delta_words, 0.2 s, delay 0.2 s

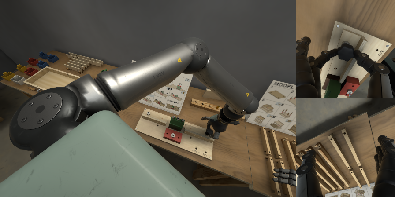R 629 610 -15, 0 100 0, -75 0 66, 126, tips 0 -75 145, 23 74 147, 0 74 147, -23 74 147. L 361 650 252, -1 100 0, -8 0 -100, 30, tips 0 25 145, 23 -78 145, 0 -23 146, -23 -78 144. Base. Head 42 53. Camera 732, 0 80 61, 100 0 0

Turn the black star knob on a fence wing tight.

R right 0t500500500i500500500m500500500r500500500 L right 1 down 1 open 9t500506500i500494497m500494500r500494497 B500500500 E500500
